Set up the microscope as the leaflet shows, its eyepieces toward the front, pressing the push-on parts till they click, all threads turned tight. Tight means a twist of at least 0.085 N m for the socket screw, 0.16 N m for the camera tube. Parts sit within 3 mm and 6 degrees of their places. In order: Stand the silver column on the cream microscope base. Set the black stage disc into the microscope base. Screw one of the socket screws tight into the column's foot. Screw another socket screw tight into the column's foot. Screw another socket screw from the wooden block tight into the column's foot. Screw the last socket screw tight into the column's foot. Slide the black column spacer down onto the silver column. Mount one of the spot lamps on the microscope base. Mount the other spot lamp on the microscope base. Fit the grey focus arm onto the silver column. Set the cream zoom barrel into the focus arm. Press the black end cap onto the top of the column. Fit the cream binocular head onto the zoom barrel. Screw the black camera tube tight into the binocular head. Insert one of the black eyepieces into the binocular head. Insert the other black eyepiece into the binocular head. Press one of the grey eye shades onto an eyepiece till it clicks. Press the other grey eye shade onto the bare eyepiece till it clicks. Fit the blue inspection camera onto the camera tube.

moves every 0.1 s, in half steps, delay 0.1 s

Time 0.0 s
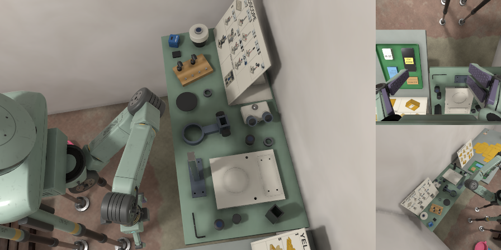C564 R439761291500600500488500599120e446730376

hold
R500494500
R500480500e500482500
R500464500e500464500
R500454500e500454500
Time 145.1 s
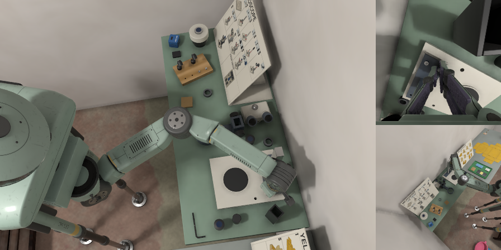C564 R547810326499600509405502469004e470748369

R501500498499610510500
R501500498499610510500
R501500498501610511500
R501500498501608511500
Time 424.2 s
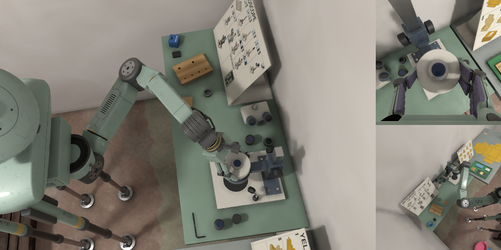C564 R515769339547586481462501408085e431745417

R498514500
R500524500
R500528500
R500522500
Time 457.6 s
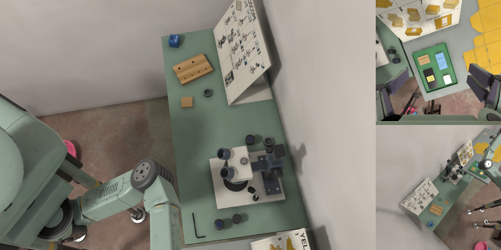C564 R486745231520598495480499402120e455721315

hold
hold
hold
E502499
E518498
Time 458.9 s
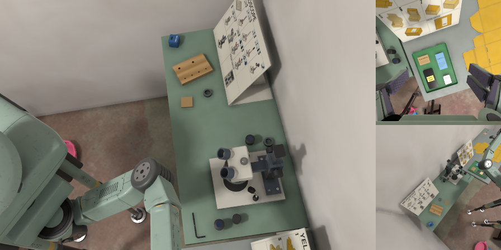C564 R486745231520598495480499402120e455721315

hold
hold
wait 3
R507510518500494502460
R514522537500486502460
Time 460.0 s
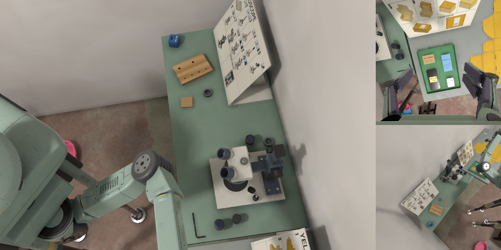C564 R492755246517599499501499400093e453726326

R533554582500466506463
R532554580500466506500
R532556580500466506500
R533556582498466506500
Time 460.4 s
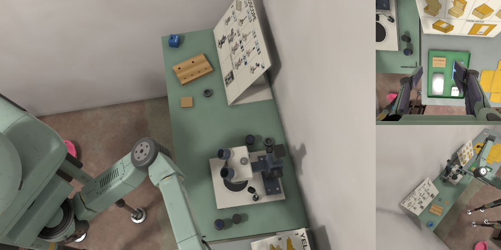C564 R498765261512599502522500403061e450732338

R533558582498466506500e485538547
R530558580498466506500
R530560578498466506500
R530560576498466504500
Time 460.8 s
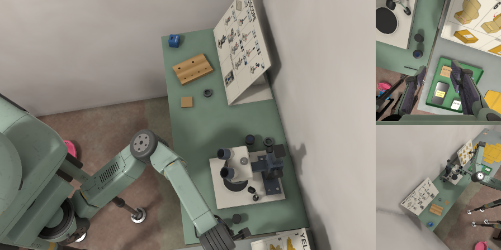C564 R504777278507600503546500411056e447739347

R530562576498466504500
R530566574496466504500
R528570571496466504500
R525570563496468504500
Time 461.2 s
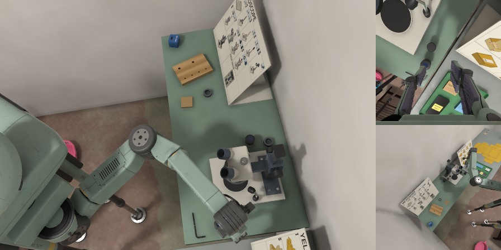C564 R511791294503600502566500425056e444747354

R517562547496474504500
R512550529498480502500
R505528514
R502508504500496500500
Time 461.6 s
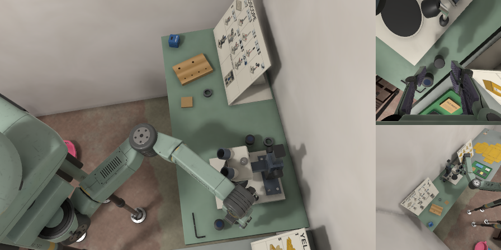C564 R514803302500600500578500438056e442752356

hold
hold
R500500500
Re496480500
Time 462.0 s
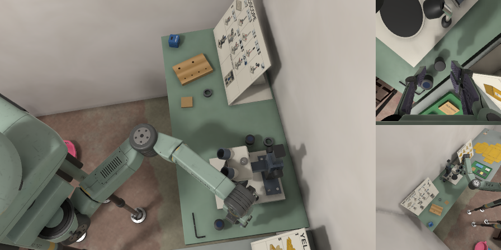C564 R514803302500600500579500438056e442752356

Re494454496
Re490434493
Re489434489
Re489436487
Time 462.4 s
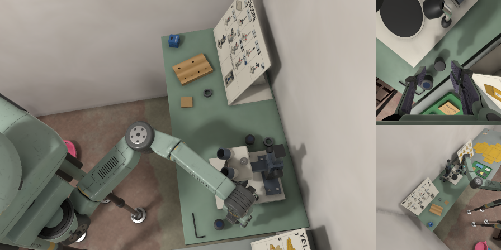C564 R514803303500600500579500438056e441741355

Re493456488
hold
hold
hold
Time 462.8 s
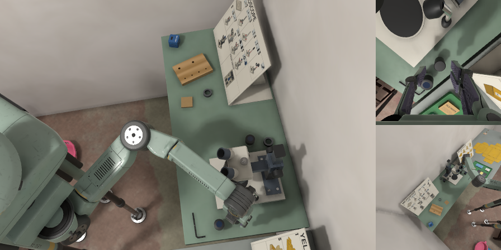C564 R514803302500600500579500438056e440735353

R500514498
R502528494
R502542494
R502546496
R500538498
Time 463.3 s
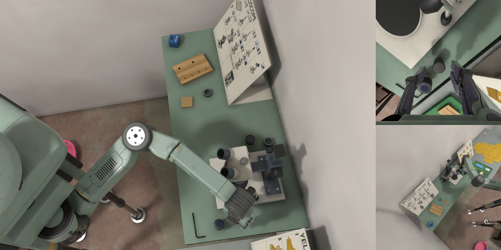C564 R514809302500600500579500438056e441739353

R500524498
R502510500
R500504500
R500500500
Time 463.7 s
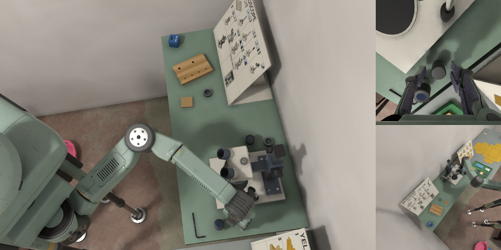C564 R515813301500600500579500438056e442740353

R500500500500500500464
hold
hold
hold
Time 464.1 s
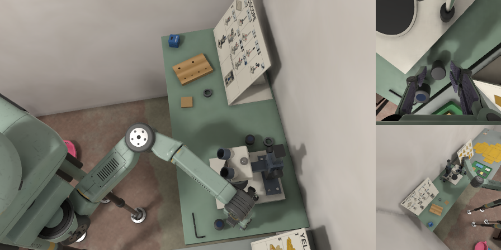C564 R515814301500600500579500438043e442740353

hold
hold
hold
hold
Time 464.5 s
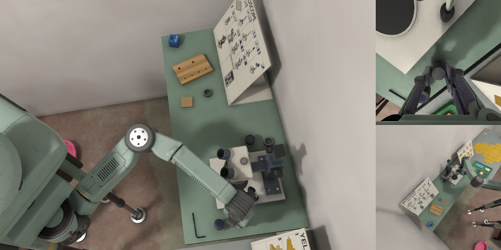C564 R515814301500600500579500438030e442740354

hold
hold
hold
hold
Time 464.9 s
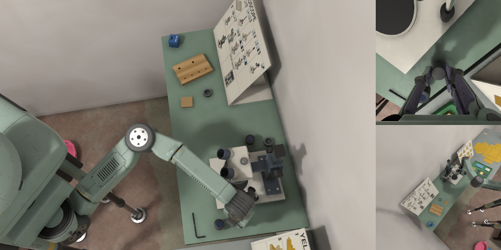C564 R515814301500600500579500438030e442740354

R500486500
R500468500500502500500
R500438500500504498500
R500412500500506500500
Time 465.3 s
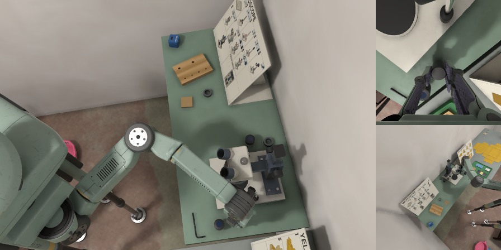C564 R515809301500600500578500438030e441737353

R500394500500508500500e494478496
R500386502500508500500e496480494
R500388506500508500500
R500384506500508500500
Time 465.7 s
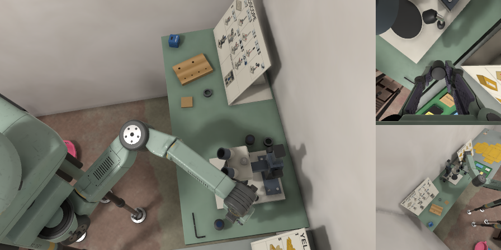C564 R515784302501600500574499433030e439731352

R500388508500508500500e501470482
R503390516502510500500e507482482
R506396530502510502500e505488484
R508398542500508500500e505484482
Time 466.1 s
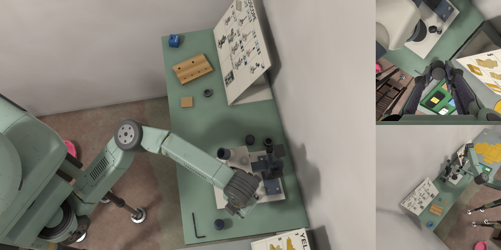C564 R515764304501600500570499429030e439726348

R511414561500508500500e501488488
R514430579502508500500e504494492
R517452595502508500500e502498498
R518474603502508500500
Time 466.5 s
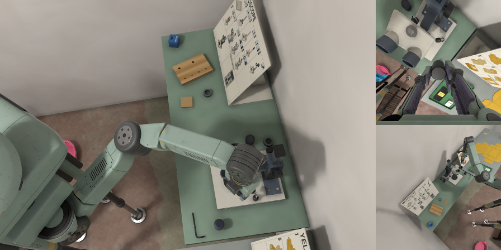C564 R518746320501600500565499424030e440724346

R518496603502508500500
R515512593502508500500
R511524561
R506526532
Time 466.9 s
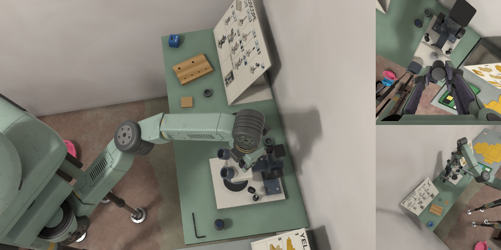C564 R520746338501600500561500421030e439725348

R503518510500502498500
hold
R500500500500500500500
hold
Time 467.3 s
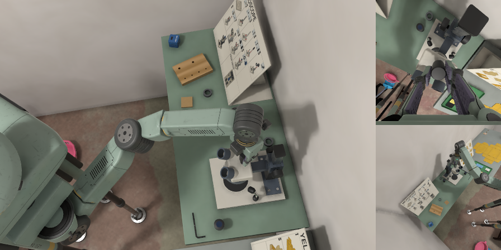C564 R521749340501600500561499420030e439726350

hold
R500504498
R500506496
R500510496
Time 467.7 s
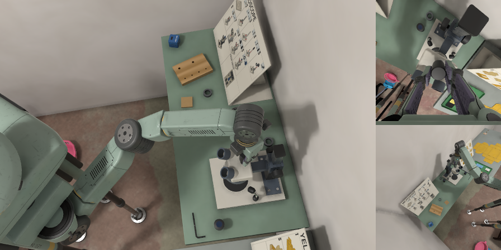C564 R521750340501600500561499421030e439727350

R500510496
R500508498
R500506498
hold
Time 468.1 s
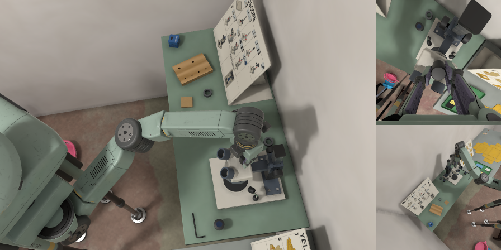C564 R521752339501600500561500421030e439727350

R500502500
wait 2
R500502500500522500500
R500502500500546500500
R500502500500574500500
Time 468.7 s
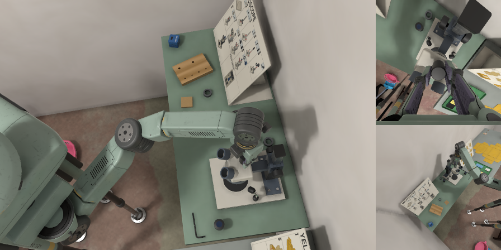C564 R521752339501600500548500412030e439728350

R500502500500592500500
R500502500500604500500
R500502500500604500500
R500502500500604502500
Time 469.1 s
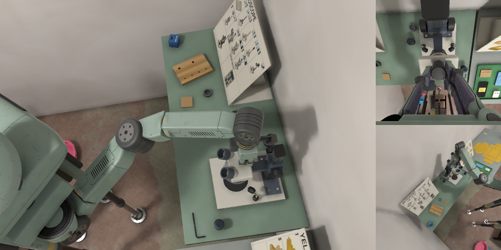C564 R521752339501600500490501401030e439729351

R500502500500606502500
R500502500500606500500
R500502500500608500500
R500502500500606502500
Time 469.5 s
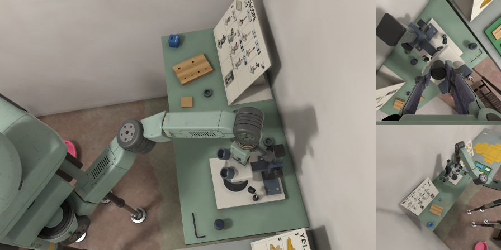C564 R521752339501600500424501435030e440730351

R500502500500606502500e498492496
R500502500500606500500
R500502500502606502500
R500502500502606502500
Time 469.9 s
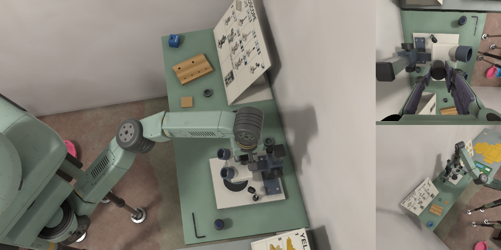C564 R521752339501600500401501514030e440729350

R500502500500604502500
R500502500500604502500
R500502500502608500500
R500502500502608500500
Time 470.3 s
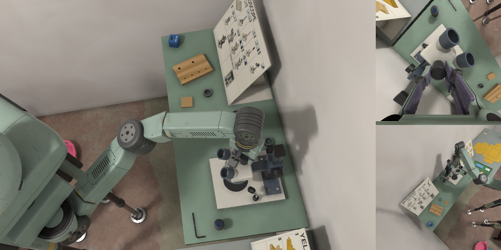C564 R521752339501600500430501571030e440730350

R500502500502602502500
R500502500502586502500
R500502500502562500512
R500500500500536500500
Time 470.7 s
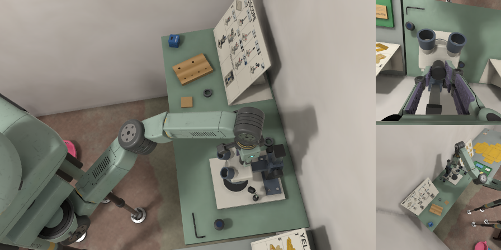C564 R521752339501600500493500600030e440731351

hold
hold
hold
hold
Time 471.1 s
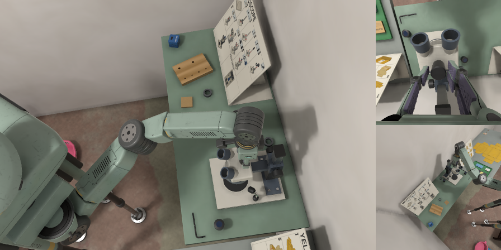C564 R521752339501600500498500600042e440731350

hold
hold
R500500500500478500500
R500500500500454500500
R500500500500426500500
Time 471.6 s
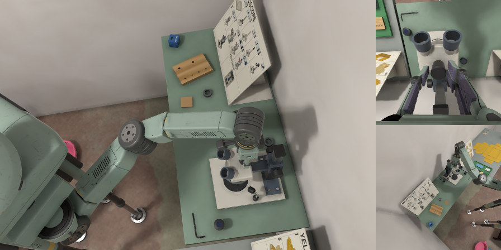C564 R521752339501600500483500599042e440731350

R500500500500406500500
R500500500498394500500
R500500502498392500500
R500500502498390500500
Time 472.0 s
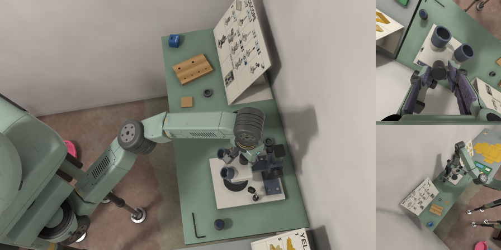C564 R521752339501600500422501563042e440730350

R500498500500392500500
R500498500500388500500
R500500500500392500500
R498502500498390498500
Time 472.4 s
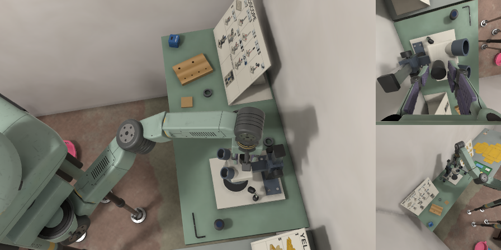C564 R521752339501600501400501491042e440728350

R498500500498390498500
R498500500498388500500
R500500498500390500500
R500500498500392500500
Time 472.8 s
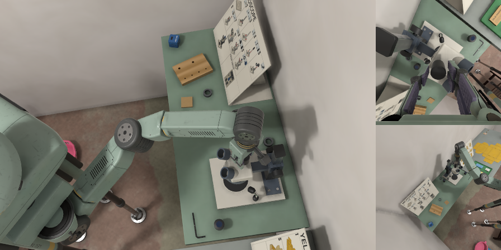C564 R521752339501600500436501423042e438727350

R500498500498392500500
R500500500498390500500
R500500500500392500500e500500500
R500500498500390500500
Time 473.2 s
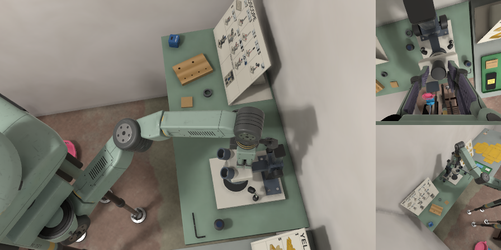C564 R521752339501600501517500402042e438726350

R500500500498392498500
R500500500498388498500e498500502
R500500500500392500500
R500500498500390500500e504506500
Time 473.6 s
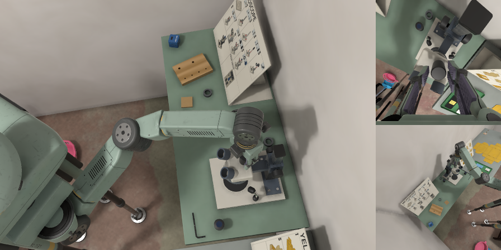C564 R521752339501600501582500443042e438726350

R500500498498390500500
R500500500498390500500
R500500502498388500500e500500500
R502500500500390500500
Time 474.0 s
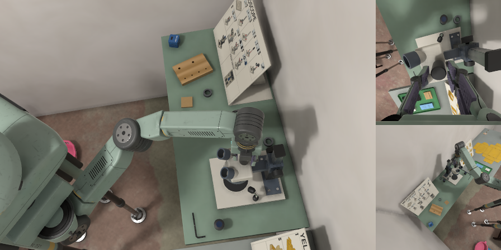C564 R521752339501600500599499516042e438726350

R502502500500394500500e502504500
R500500500500412500500
R500500500498436500500
R500500500500466500500
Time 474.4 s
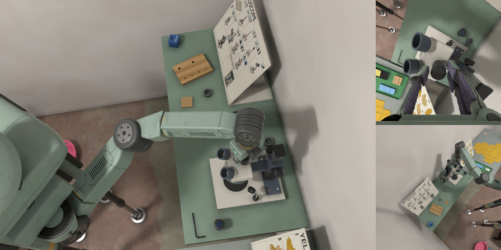C564 R521752339501600500577499564042e438726350

R500500500500488500500
hold
R500500500500500500478
hold
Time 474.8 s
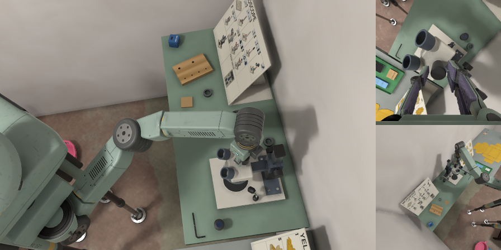C564 R521752339501600501573499569042e438725350

hold
hold
hold
hold
hold
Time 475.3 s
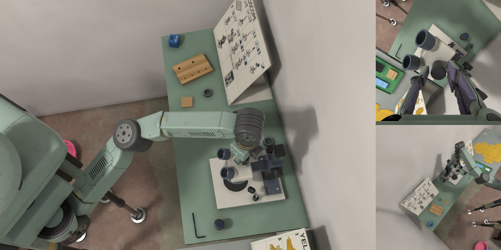C564 R521752339501600501573499569038e438725350

hold
hold
hold
hold
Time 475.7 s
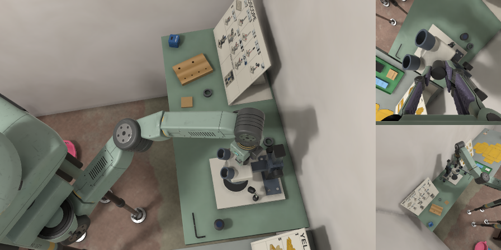C564 R521752339501600501573499568030e438725350

hold
R500500500500504500500
R500500500500522500500
R500500500500544500500
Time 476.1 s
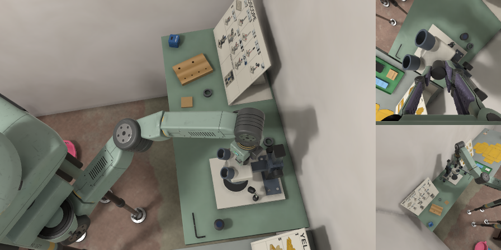C564 R521752339501600501577499564030e438726350

R500500500500574500500
R500500500500596500500
R500500500500606500500
R500500500500608500500
